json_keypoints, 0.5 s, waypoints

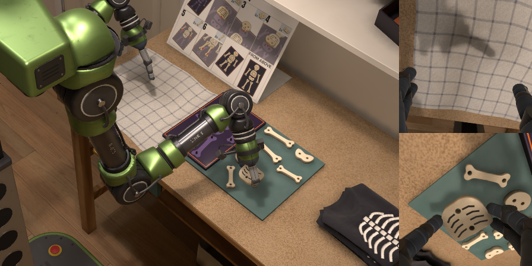R 501 -386 881, 20 -8 -98, 51 86 4, 60, tips 0 -39 145, 12 36 146, -12 41 146. L 540 139 913, -1 0 -100, 9 -100 0, 126, tips 0 75 145, 12 -74 147, -12 -74 147. Base. Camera -475 -984 2248, 53 43 -73, 69 -72 7
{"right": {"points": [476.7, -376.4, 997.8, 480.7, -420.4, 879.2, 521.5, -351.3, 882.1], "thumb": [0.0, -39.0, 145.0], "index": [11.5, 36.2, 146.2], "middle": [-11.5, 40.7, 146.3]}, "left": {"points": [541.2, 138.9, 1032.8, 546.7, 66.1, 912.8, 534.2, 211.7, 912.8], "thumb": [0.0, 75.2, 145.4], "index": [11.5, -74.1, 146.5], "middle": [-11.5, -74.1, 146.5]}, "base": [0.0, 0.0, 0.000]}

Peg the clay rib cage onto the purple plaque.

{"right": {"points": [458.1, -333.1, 996.8, 497.8, -369.6, 884.8, 547.0, -334.6, 909.8], "thumb": [0.0, -25.2, 143.1], "index": [11.5, 26.9, 144.5], "middle": [-11.5, 26.2, 144.5]}, "left": {"points": [541.2, 138.9, 1033.3, 546.8, 66.1, 913.3, 534.3, 211.7, 913.3]}, "base": [0.1, -0.5, 0.000]}
